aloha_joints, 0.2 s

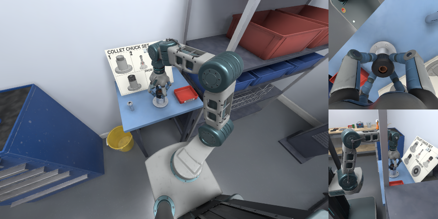R joints 67 -89 13 93 0 74 16, 478 -15 96, 1 0 -100, 100 8 1, 51, tips 0 -35 156, 34 0 157, 0 34 157, -35 0 157. Torso joints 490. Camera 8 137 602, 54 -21 -81, -36 -93 0
[1.176, -1.549, 0.223, 1.620, 0.005, 1.293, 0.286, 0.32, 0.000, -0.035, 0.156, 0.034, 0.000, 0.157, 0.000, 0.034, 0.157, -0.035, 0.000, 0.157, 0.490]

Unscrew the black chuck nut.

[1.166, -1.536, 0.217, 1.625, -0.001, 1.299, -0.235, 0.23, 0.000, -0.006, 0.141, -0.009, 0.000, 0.130, 0.000, -0.010, 0.131, 0.009, 0.000, 0.130, 0.491]
